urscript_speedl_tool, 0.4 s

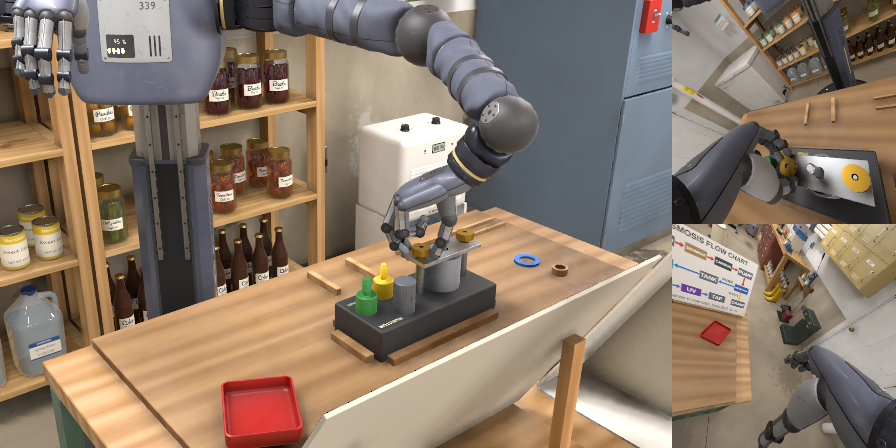R -340 222 990, 0 100 0, 4 0 -100, 96, tips 15 -12 123, 21 106 124, 4 106 125, -13 107 122, -28 104 102. L 121 469 997, -2 100 0, 96 1 -29, 27, tips 15 -26 124, 24 -68 125, 6 -68 125, -10 -40 66, -22 -39 60. Base. Camera 1445, 0 40 92, 100 0 0

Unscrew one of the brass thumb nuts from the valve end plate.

speedl(in_tool([0.000, 0.000, 0.000, 0.00, 0.00, 0.00]), a=5) # right
rq_move(0) # right
set_thumb([0.000, 0.000, 0.000]) # right
set_index([0.000, 0.000, 0.000]) # right
set_middle([0.000, 0.000, 0.000]) # right
set_ring([0.000, 0.000, 0.000]) # right
set_little([0.000, 0.000, 0.000]) # right
speedl(in_tool([0.001, -0.001, -0.002, 0.00, 0.01, 0.05]), a=5) # left
rq_move(183) # left
set_thumb([0.000, 0.000, 0.000]) # left
set_index([0.000, 0.000, 0.000]) # left
set_middle([0.000, 0.000, 0.000]) # left
set_ring([0.000, 0.000, 0.000]) # left
set_little([0.000, 0.000, 0.000]) # left
set_base([0.000, 0.000, 0.000])
